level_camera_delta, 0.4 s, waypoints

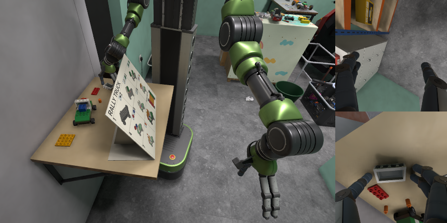R -328 643 897, -8 98 -16, 89 0 -46, 84, tips 0 -50 145, 12 53 146, -12 48 147. L 275 522 224, 5 94 -34, -13 34 93, 126, tips 0 75 145, 12 -74 147, -12 -74 147. Base. Camera 662, 3 69 73, 100 -4 0

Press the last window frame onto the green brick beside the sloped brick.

R500500500502500499499t500499500i500496500m500501500 B500500500
